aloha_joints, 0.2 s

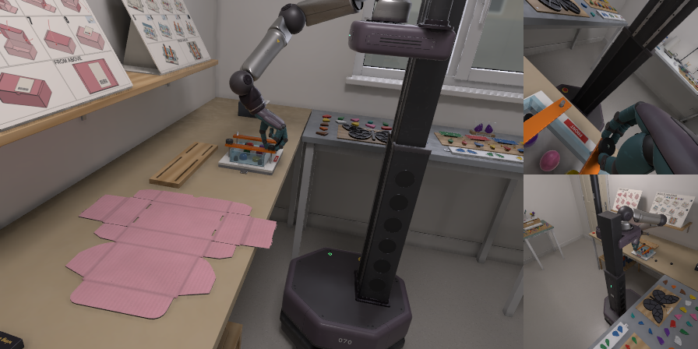R joints 24 110 58 81 103 -80 47, 358 109 864, 0 0 -100, -99 -17 0, 19, tips 15 29 124, 24 62 125, 6 63 126, -10 42 56, -22 41 51. Torso joints 965. Base. Camera 188 1274 1294, 15 -90 -42, -98 -20 7
[0.414, 1.920, 1.014, 1.422, 1.806, -1.397, 0.821, 0.19, 0.015, 0.029, 0.124, 0.024, 0.062, 0.125, 0.006, 0.063, 0.126, -0.010, 0.042, 0.056, -0.022, 0.041, 0.051, 0.965, 0.000, 0.000, 0.000]

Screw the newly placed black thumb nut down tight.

[0.422, 1.921, 1.017, 1.422, 1.809, -1.392, 0.830, 0.04, 0.019, 0.048, 0.118, 0.023, 0.053, 0.122, 0.006, 0.052, 0.121, -0.011, 0.042, 0.057, -0.021, 0.041, 0.052, 0.965, 0.000, 0.000, 0.000]
